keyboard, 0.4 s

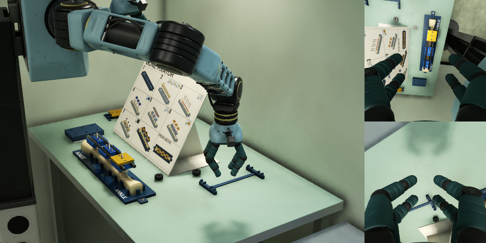R 109 654 1299, 0 100 1, -99 1 -10, 24, tips 18 -20 131, 19 21 131, -19 20 131, -19 -20 131. L -151 361 1485, 1 100 0, -79 1 -61, 70, tips 19 43 131, 19 -43 131, -19 -43 131, -19 43 131. Base. Camera 795, 0 37 93, 100 0 0

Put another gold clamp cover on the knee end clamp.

R> d4 f2 w1 L> d5 f1 w1 B 68 -23 10.7
